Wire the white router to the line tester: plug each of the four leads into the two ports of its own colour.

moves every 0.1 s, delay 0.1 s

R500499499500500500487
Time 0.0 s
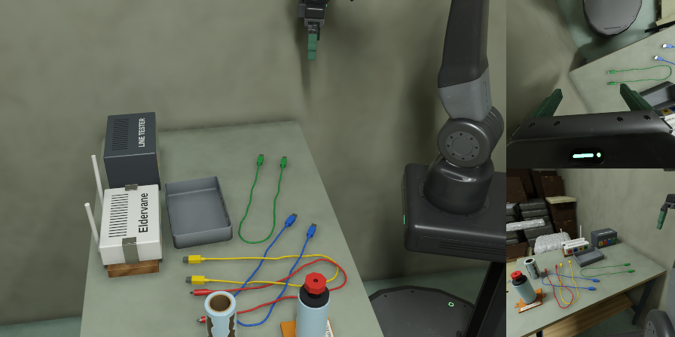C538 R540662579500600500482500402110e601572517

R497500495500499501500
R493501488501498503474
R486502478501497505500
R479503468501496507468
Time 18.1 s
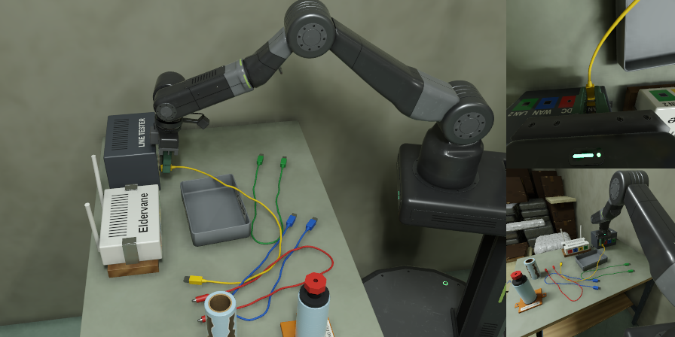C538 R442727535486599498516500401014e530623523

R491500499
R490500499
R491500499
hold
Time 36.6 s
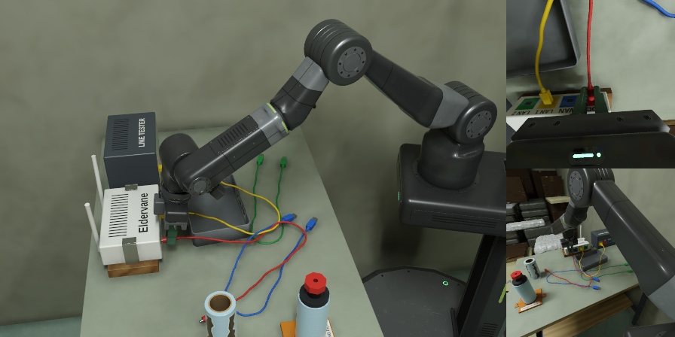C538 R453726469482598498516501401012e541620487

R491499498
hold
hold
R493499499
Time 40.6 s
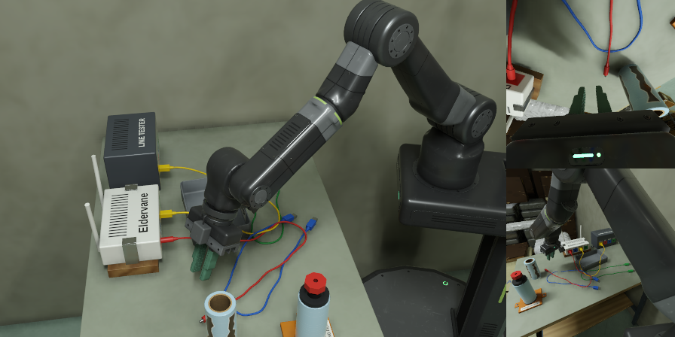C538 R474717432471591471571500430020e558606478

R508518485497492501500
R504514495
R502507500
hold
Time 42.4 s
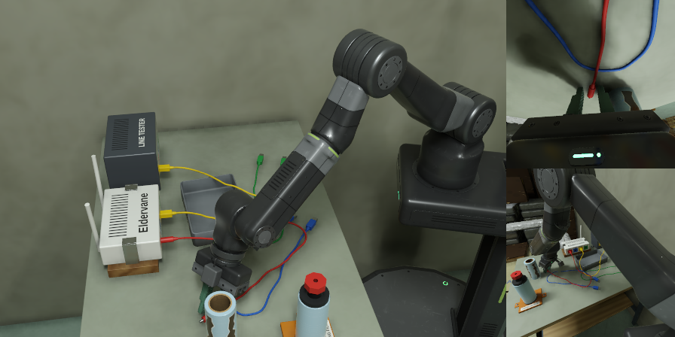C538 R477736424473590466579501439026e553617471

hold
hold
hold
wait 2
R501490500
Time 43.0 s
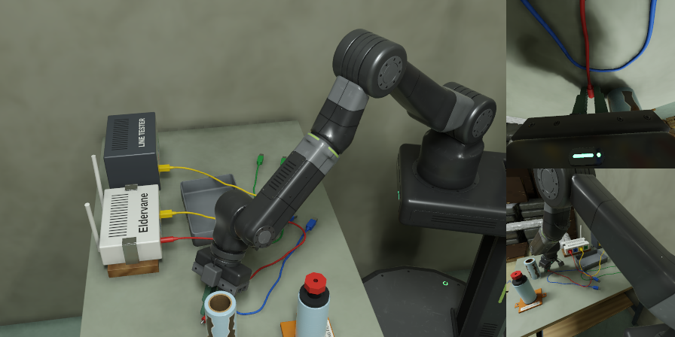C538 R477736424473590466579501439012e553617471

R501479501
R500466505499501500500
R498459512500502500500
R495466528500505500500
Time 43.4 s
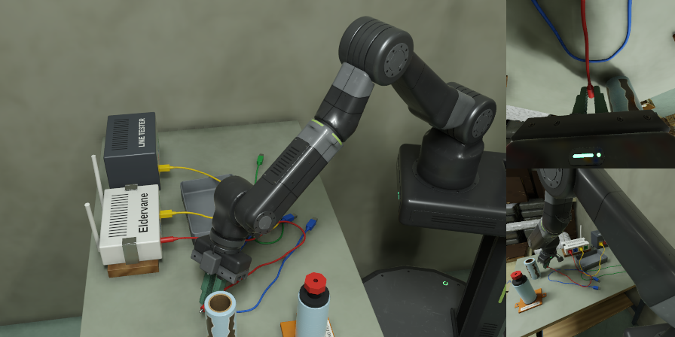C538 R477723426472590466578500438012e557609475

R491479543500507500500
R489491550500509500500
R489497552500509500500
R489500553500509500500
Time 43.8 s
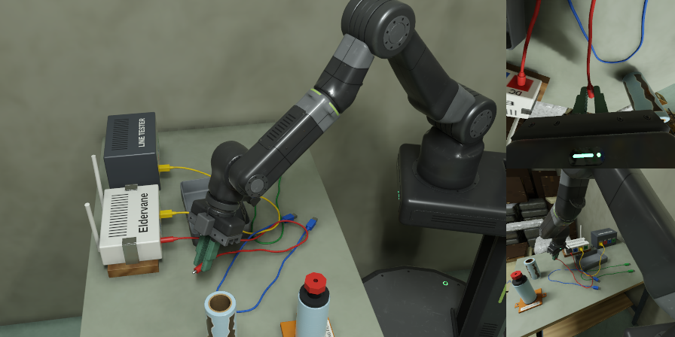C538 R473718444469590469571500430012e557604483

R488500553500509500500
R488500553500510500500
R489499553500510500500
R489500553501509500500
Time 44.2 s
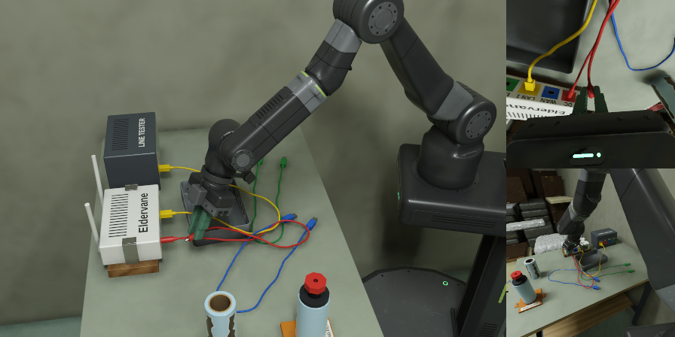C538 R467719467465590473560500420012e554601494

R489500553501509500500
R489500553500509500500
R489500553500509500500
R489500553500509500500
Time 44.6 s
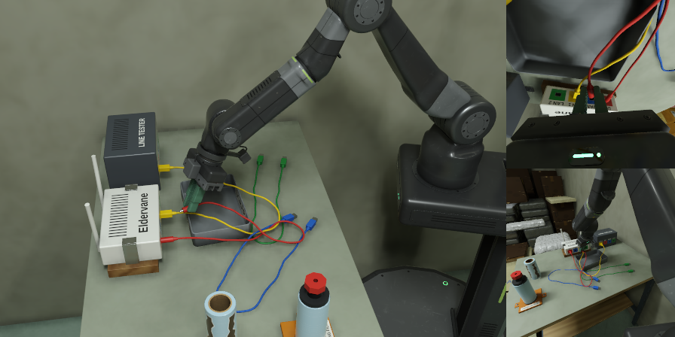C538 R462719490462590478549500413012e551600504

R489500553500510501500
R489500553500510501500
R489500552501509500500
R488500552501509500500
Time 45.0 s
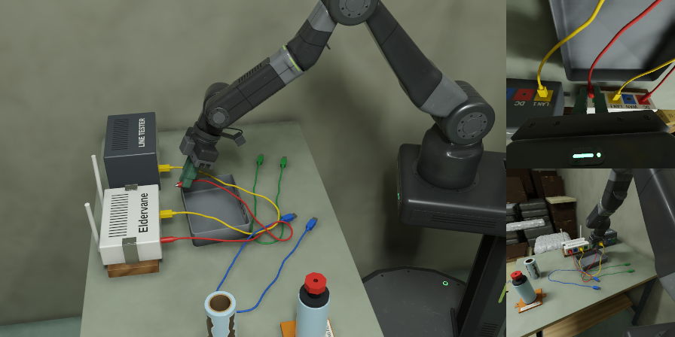C538 R457719514459590484536500407012e548601515

R488500553500509500500
R489500553500509500500
R488501550500509501500
R486507540500508501500
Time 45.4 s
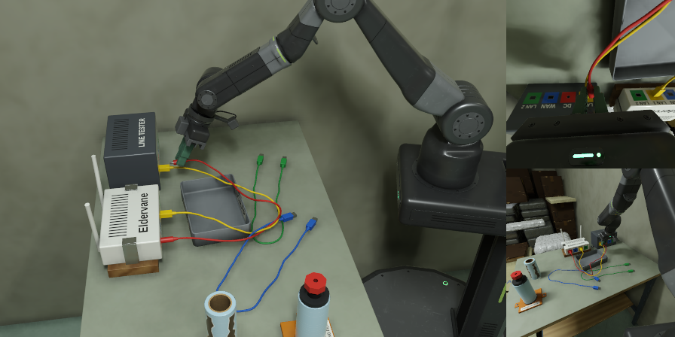C538 R451720539457590490521500402012e543605528

R485512528501506500500
R488512514
R493508504
R498503500
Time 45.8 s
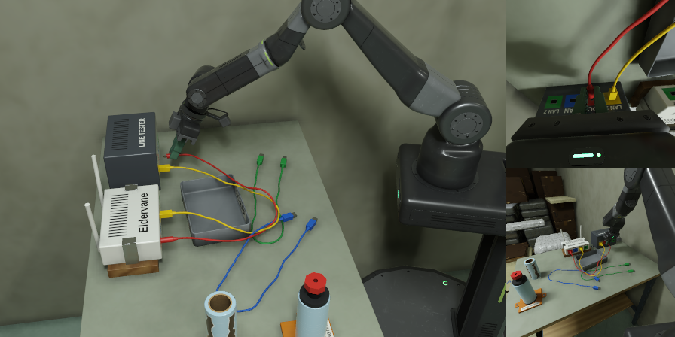C538 R445725547457590493516500401012e539610531

hold
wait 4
R500499499
hold
hold
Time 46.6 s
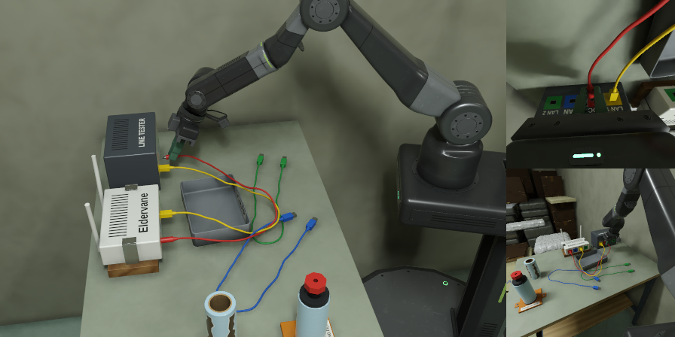C538 R445725547456590493516500401012e538611531

hold
R500500500
R498500499
R497500499
R496499499
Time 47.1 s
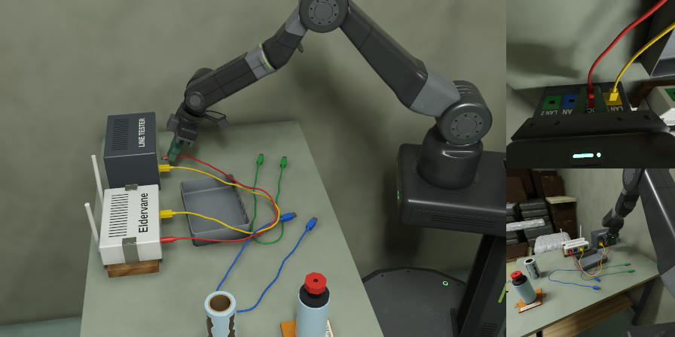C538 R444726547456590493516500401012e538612531

R496499499
R496499499
R496499499
R495500499
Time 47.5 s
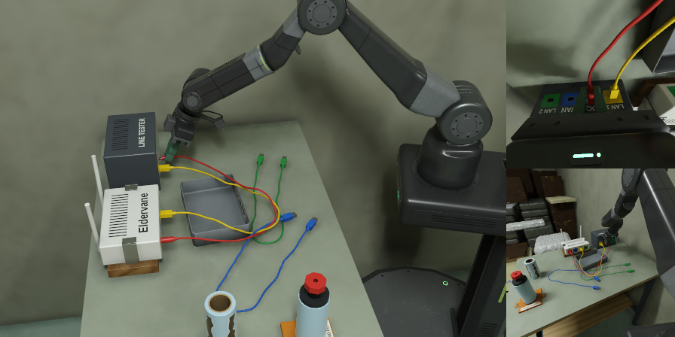C538 R442725546457590494516500401012e537613530

R495500499
R494500499
R492500498
R491500498
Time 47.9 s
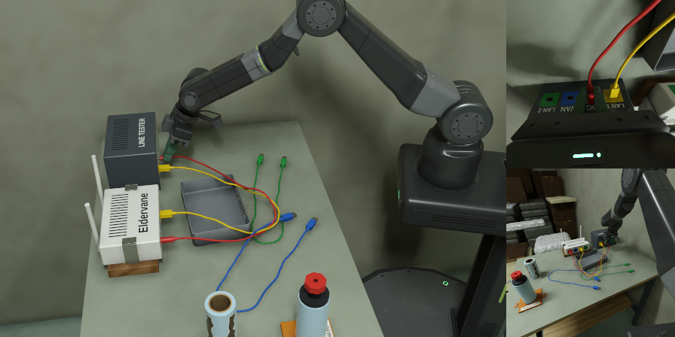C538 R441725546457590493516500401012e536614530

R491500498
R491500498
R490500498
hold
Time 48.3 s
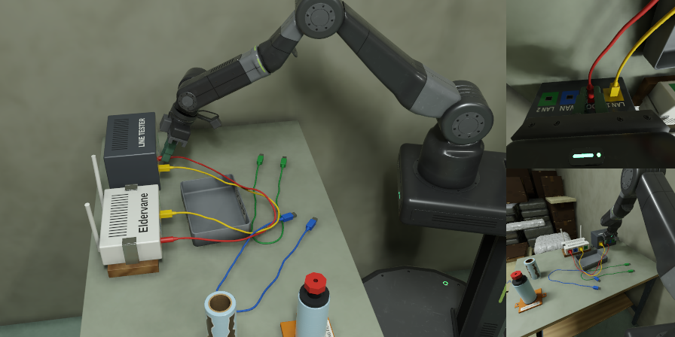C538 R440725546458591493516500401012e535615530

R491500498
R493500499
R495500499
R497499499
R498499499
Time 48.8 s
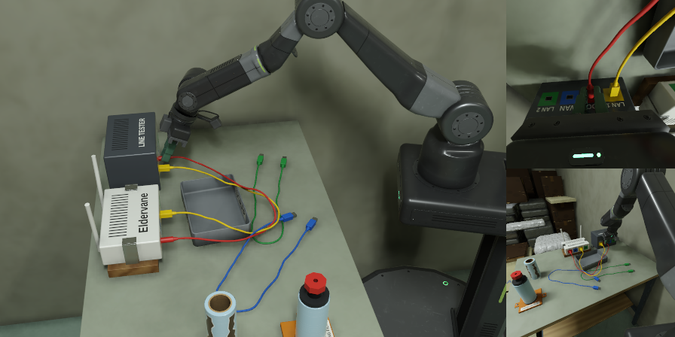C538 R440725546458590494516500401012e535615530

R500499499
R501499500
hold
hold
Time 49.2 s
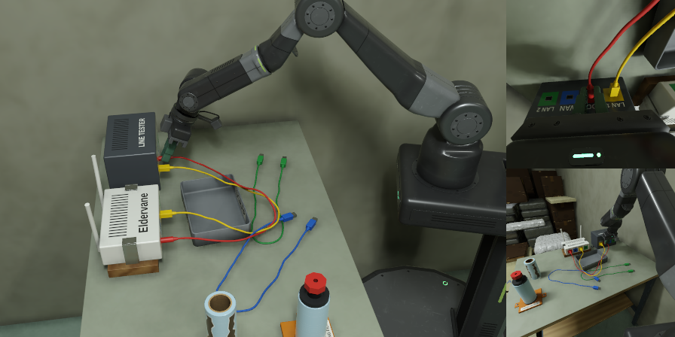C538 R440725546457590494515500401012e536614530

R501499499499500501520
hold
R501499500500500500500
hold
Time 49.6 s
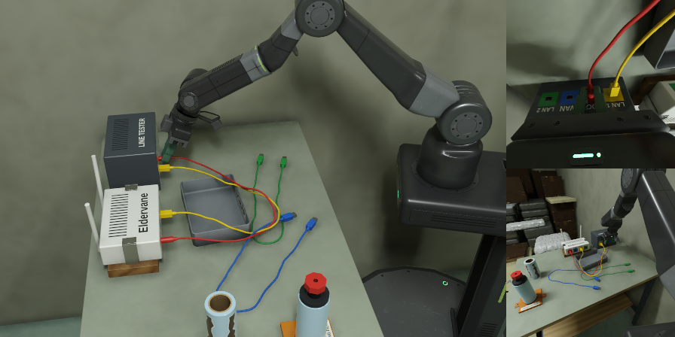C538 R440726546456590493515500401013e536614530

hold
hold
R504495500
R509487501500501500500
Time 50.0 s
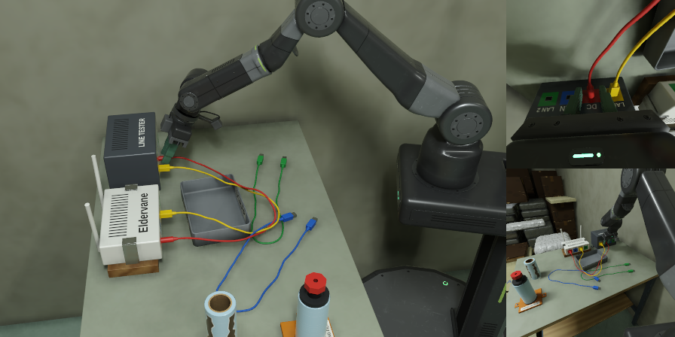C538 R441725546456590493515500401032e536614530

R518480503500507499500
R530478506500516497500
R539482508500525496500
R543490509500533495500
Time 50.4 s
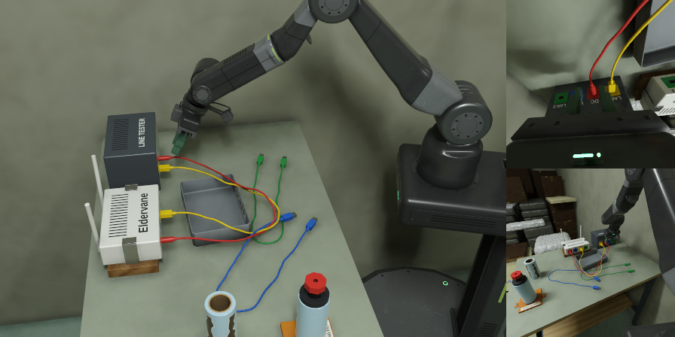C538 R450717548458591500498500400032e542606529

R544497509499537494500
R544499509497538493500
R544499510496539494500
R544500509496539495500
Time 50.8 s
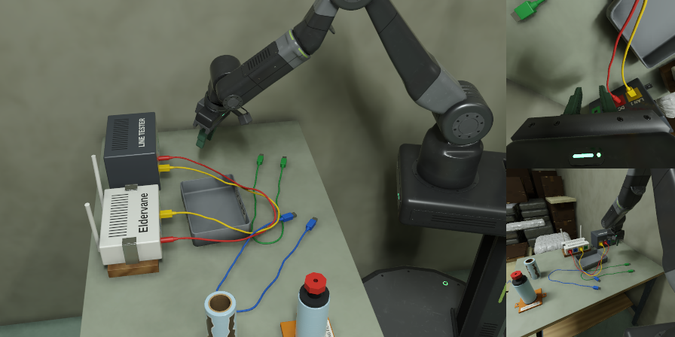C538 R472716552475595518440499420032e552597526

R544500508496539495500
R544500508495539496500
R544500509494539497500
R544501509493539498500
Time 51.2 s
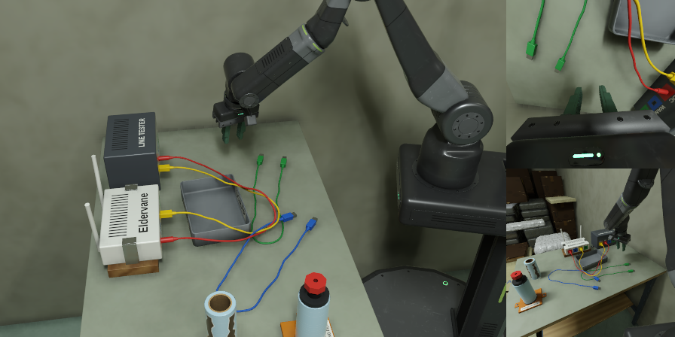C538 R489716555490597521408499460032e556593526

R540506508494536499500
R535514506495530499500
R524519504496521499500
R512519502498510500500
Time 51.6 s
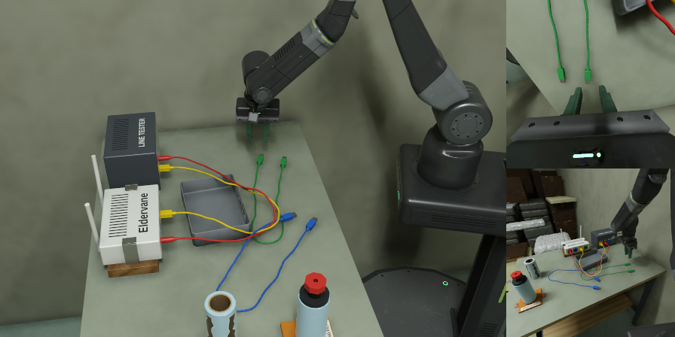C538 R505720558501599515400500509032e559591530

R504513500
R502505500
R501500500500500500500
hold
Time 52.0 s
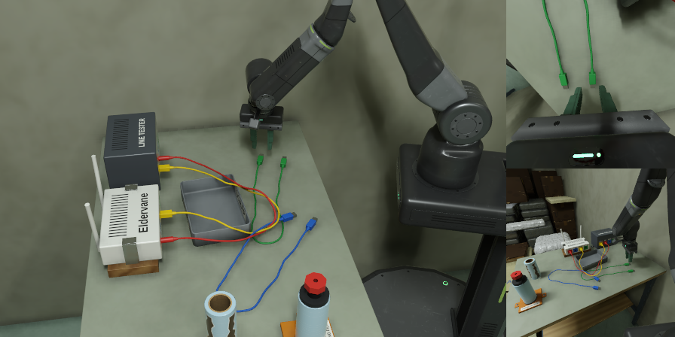C538 R507725559502599514401500514032e557593531

hold
R500506499500501500500
R499514498500502500500
R498521498500502500500
R498523498500502500500
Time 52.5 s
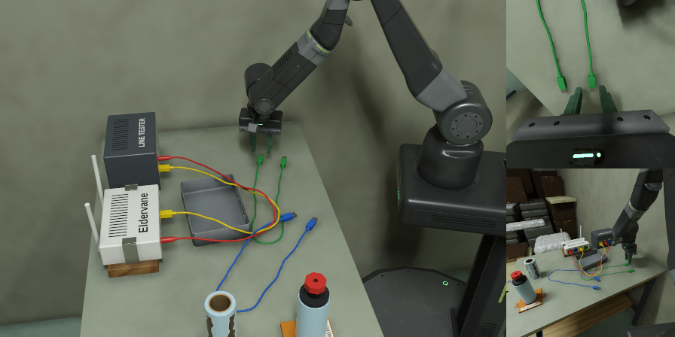C538 R506730558502599514401500516032e554595531

R499519499
R500512500
R501505500
hold
